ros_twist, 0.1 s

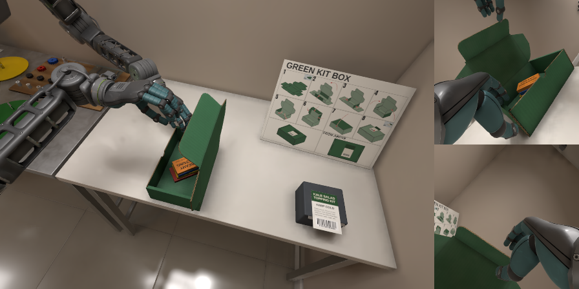R 532 16 1081, 77 -2 -64, 64 1 77, 44, tips 15 18 124, 20 77 125, 4 76 125, -13 77 121. L 486 156 878, 39 -20 -90, -78 44 -44, 50, tips 15 -14 124, 21 -80 125, 4 -80 125, -13 -80 122. Base. Camera 706 -321 1455, -9 60 -79, 97 24 7

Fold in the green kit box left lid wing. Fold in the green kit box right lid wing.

right_twist: {linear: {x: 0.000, y: 0.000, z: 0.000}, angular: {x: 0.00, y: 0.00, z: 0.00}}
right_gripper: {position: 0.044}
right_thumb: {thumb_x: 0.000, thumb_y: 0.000, thumb_z: 0.000}
right_index: {index_x: 0.000, index_y: 0.000, index_z: 0.000}
right_middle: {middle_x: 0.000, middle_y: 0.000, middle_z: 0.000}
right_ring: {ring_x: 0.000, ring_y: 0.000, ring_z: 0.000}
left_twist: {linear: {x: 0.000, y: 0.000, z: 0.000}, angular: {x: 0.00, y: 0.00, z: 0.00}}
left_gripper: {position: 0.036}
left_thumb: {thumb_x: 0.000, thumb_y: 0.000, thumb_z: 0.000}
left_index: {index_x: 0.000, index_y: 0.000, index_z: 0.000}
left_middle: {middle_x: 0.000, middle_y: 0.000, middle_z: 0.000}
left_ring: {ring_x: 0.000, ring_y: 0.000, ring_z: 0.000}
cmd_vel: {linear: {x: 0.000, y: 0.000}, angular: {z: 0.00}}
